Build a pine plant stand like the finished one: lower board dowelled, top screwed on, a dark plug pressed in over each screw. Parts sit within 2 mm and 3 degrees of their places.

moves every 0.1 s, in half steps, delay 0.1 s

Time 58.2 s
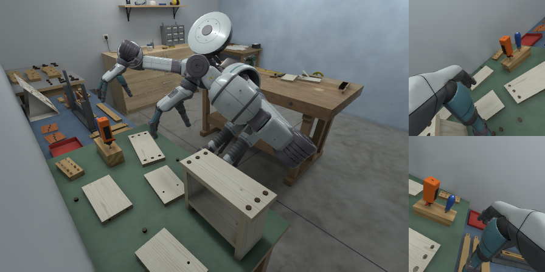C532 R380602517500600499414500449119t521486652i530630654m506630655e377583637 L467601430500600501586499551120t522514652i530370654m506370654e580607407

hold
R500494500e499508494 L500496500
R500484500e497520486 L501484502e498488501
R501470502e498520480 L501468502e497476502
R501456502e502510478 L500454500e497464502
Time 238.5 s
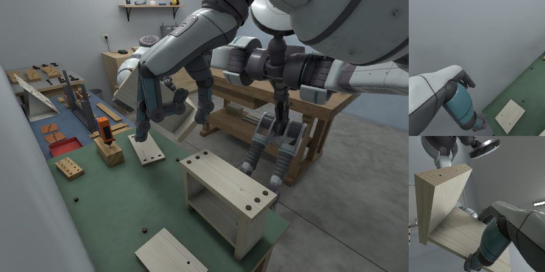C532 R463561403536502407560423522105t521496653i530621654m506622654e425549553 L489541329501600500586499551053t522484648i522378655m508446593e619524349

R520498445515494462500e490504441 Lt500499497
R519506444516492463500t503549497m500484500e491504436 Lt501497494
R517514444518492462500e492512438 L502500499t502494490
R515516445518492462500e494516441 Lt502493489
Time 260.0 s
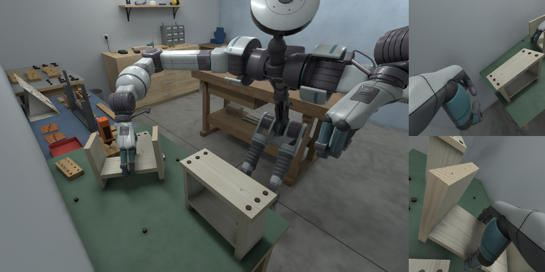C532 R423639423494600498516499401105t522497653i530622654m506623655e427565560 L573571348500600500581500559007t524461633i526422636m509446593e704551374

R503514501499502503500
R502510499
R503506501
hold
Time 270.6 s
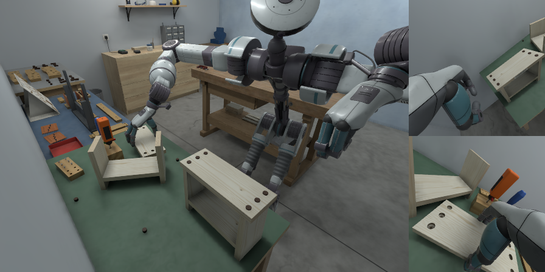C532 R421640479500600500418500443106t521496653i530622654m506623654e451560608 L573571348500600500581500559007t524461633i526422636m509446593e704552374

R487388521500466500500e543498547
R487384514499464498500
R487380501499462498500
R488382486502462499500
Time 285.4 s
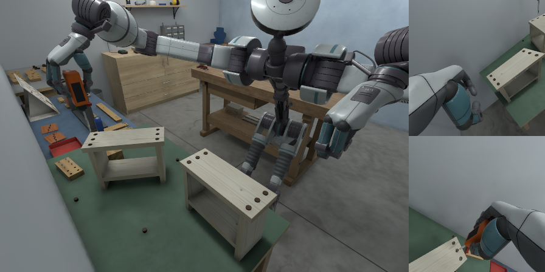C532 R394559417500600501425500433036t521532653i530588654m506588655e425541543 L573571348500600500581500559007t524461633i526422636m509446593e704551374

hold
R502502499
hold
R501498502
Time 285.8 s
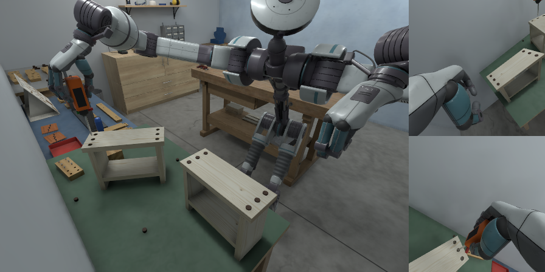C532 R394561417500600500426500433036t521532653i530588654m506588655e425541543 L573571348500600500581500559007t524461633i526422636m509446593e704551374

hold
hold
hold
R500500500
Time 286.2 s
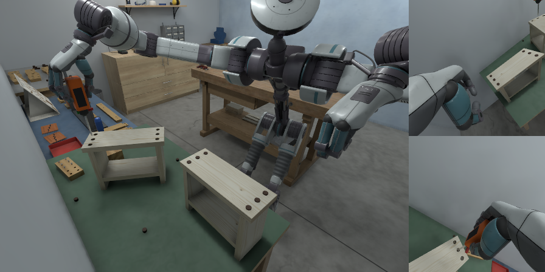C532 R394561417500600500426500433036t521532653i530588654m506588655e425542543 L573571348500600500581500559007t524461633i526422636m509446593e704551374

R500502500
R500506500
R500508500
R500512500
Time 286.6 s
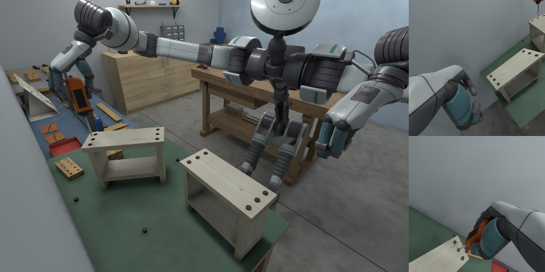C532 R394563417500600501426500433036t521532653i530588654m506588655e425542543 L573571348500600500581500559007t524461633i526422636m509446593e704551374

R500512500
R500512500
R501510502
R501510502
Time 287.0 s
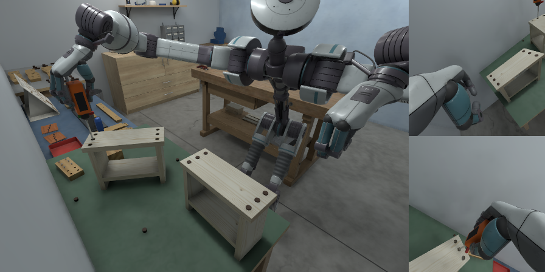C532 R394565417500600501425500433036t521532653i530588654m506589655e425543544 L573571348500600500581500559007t524461633i526422636m509446593e704551374

R501506502
R502502503
R502500503
R503498505
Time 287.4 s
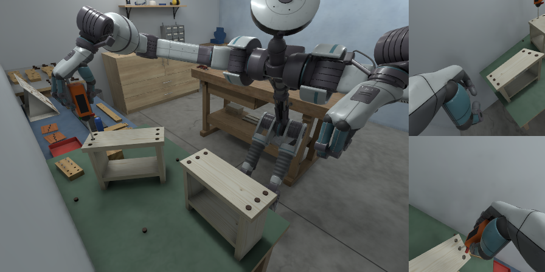C532 R394567418500600501425500433036t521532653i530588654m506588655e425544545 L573571348500600500581500559007t524461633i526422636m509446593e704551374

R501498506
R501496506e502492508
R500498504
R500496504
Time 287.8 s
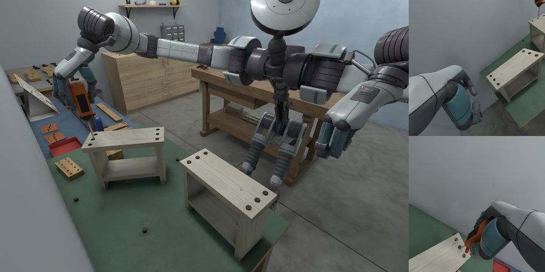C532 R394567419500600500426500433036t521532653i530588654m506589655e425543546 L573571348500600500581500559007t524461633i526422636m509446593e704551374

hold
R500498500
R501498497
R500498496
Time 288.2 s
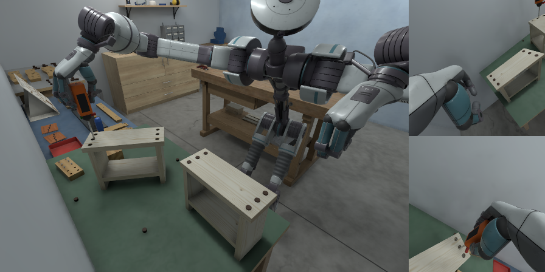C532 R394567419500600500426500433036t521532653i530588654m506589655e425543546 L573571348500600500581500559007t524461633i526422636m509446593e704551374

R501496493
hold
R501498497
R501498497
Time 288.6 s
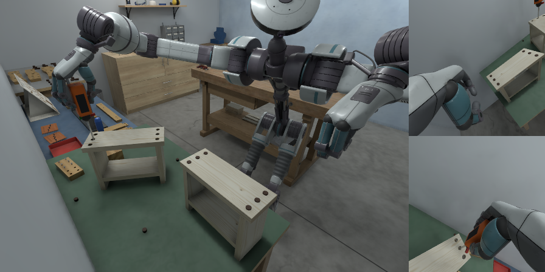C532 R394567418500600501425500433036t521532653i530588654m506589655e425543545 L573571348500600500581500559007t524461633i526422636m509446593e704551374

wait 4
R501498502
hold
R500498504
R500496504
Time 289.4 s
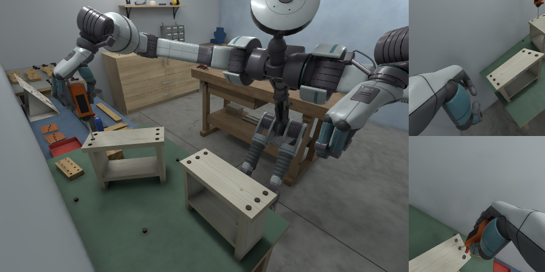C532 R394567418500600500426500433036t521532653i530588654m506589655e425543545 L573571348500600500581500559007t524461633i526422636m509446593e704551374

R501496506
R501496506t502521495i499486497m501491497
R501498506
R500498504
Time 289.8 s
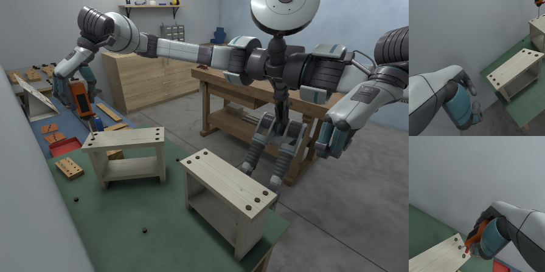C532 R394567419500600500426500433036t522531653i529588654m506588655e425543546 L573571348500600500581500559007t524461633i526422636m509446593e704551374

hold
hold
hold
R501496497
R502496495
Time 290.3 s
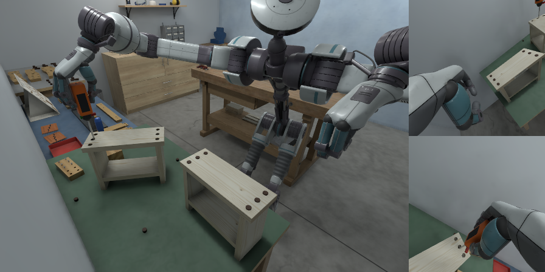C532 R394567419500600500426500433036t522531653i529588654m506588654e425543546 L573571348500600500581500559007t524461633i526422636m509446593e704551374

R501498493
R499498494
R500498496
hold
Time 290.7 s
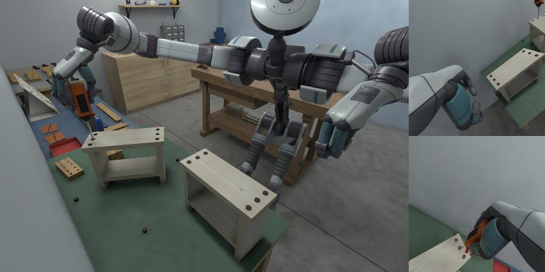C532 R394567418500600501425500433036t522531653i529588654m506588654e425543545 L573571348500600500581500559007t524461633i526422636m509446593e704551374

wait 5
R501498502
R502498503
R503498505
R503496505
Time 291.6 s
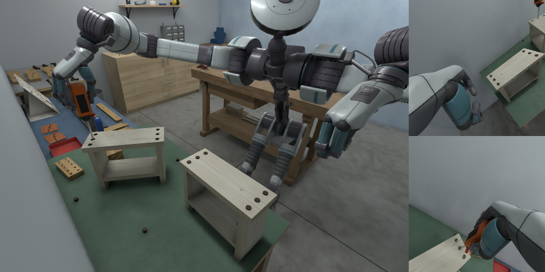C532 R394567418500600500426500433036t522531653i529588654m506588654e425543545 L573571348500600500581500559007t524461633i526422636m509446593e704551374

R501496506
R501496506
hold
R502498503
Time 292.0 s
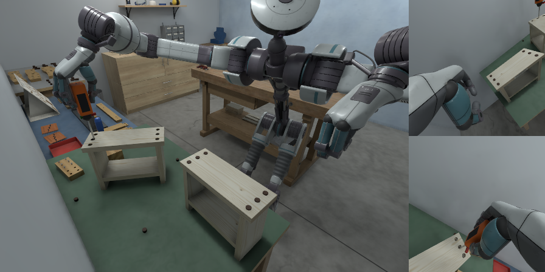C532 R394567419500600500426500433036t522531653i529588654m506588654e425544546 L573571348500600500581500559007t524461633i526422636m509446593e704551374

R501498502
R501498497
R500498496
R501498493
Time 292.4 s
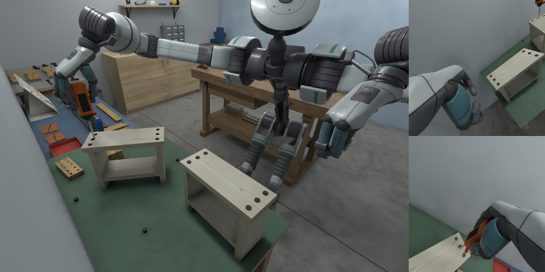C532 R394567419500600500426500433036t522531653i529588654m506588654e425544546 L573571348500600500581500559007t524461633i526422636m509446593e704551374

R501498493
R501498493
hold
hold
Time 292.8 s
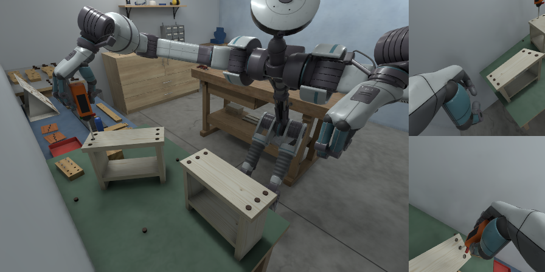C532 R394567418500600501425500433036t522531653i529588654m506588654e425544545 L573571348500600500581500559007t524461633i526422636m509446593e704551374

R502496499
hold
hold
R500498500
Rt501521494m500491497
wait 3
